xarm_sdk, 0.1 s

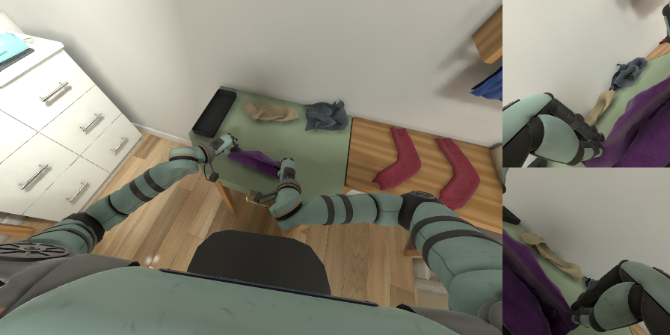R 419 -51 822, 52 6 -85, 85 -16 51, 0, tips 12 34 105, 17 42 105, 3 42 105. L 469 116 834, 35 -37 -86, -77 41 -49, 0, tips 13 -32 105, 22 -40 105, 4 -39 105. Base. Camera 137 10 1332, 46 8 -88, 13 -99 -2
right.set_servo_cartesian([418.9, -51.2, 822.4, 149.3, -7.7, 83.9])
right.set_gripper_position(0)
right.move_thumb(11.8, 34.2, 105.0)
right.move_index(17.3, 42.4, 105.5)
right.move_middle(3.2, 41.6, 104.9)
left.set_servo_cartesian([468.8, 116.1, 833.8, -150.5, -8.0, -122.5])
left.set_gripper_position(0)
left.move_thumb(13.0, -32.3, 105.4)
left.move_index(21.6, -40.0, 104.9)
left.move_middle(3.8, -38.5, 105.1)
base.move(0.0, 0.0, 0.0)

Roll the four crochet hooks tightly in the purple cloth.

right.set_servo_cartesian([410.7, -48.9, 816.3, 147.2, -7.2, 85.2])
right.set_gripper_position(1)
right.move_thumb(14.6, 55.8, 95.3)
right.move_index(16.3, 28.7, 99.3)
right.move_middle(3.9, 36.1, 102.0)
left.set_servo_cartesian([459.3, 120.9, 825.6, -148.0, -7.9, -122.8])
left.move_thumb(13.7, -48.5, 99.2)
left.move_index(16.8, -29.8, 100.5)
left.move_middle(4.1, -34.5, 103.1)
